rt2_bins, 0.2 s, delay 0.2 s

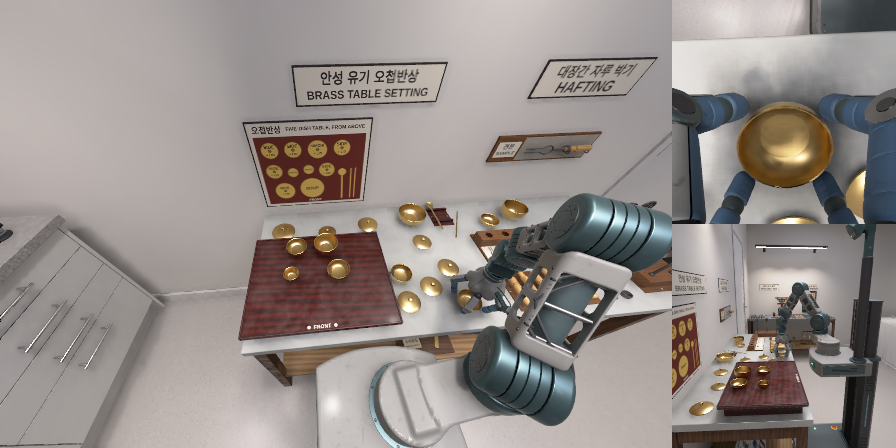R 327 -348 28, -1 0 -100, 73 68 0, 87, tips 0 -53 157, 52 0 157, 0 52 157, -53 0 158. Base. Camera 20 155 781, 69 -6 -72, -9 -100 0

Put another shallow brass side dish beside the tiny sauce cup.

0 128 128 128 128 128 128 157 128 133 127 119 128 126 128 120 126 137 128 126 128 128 128
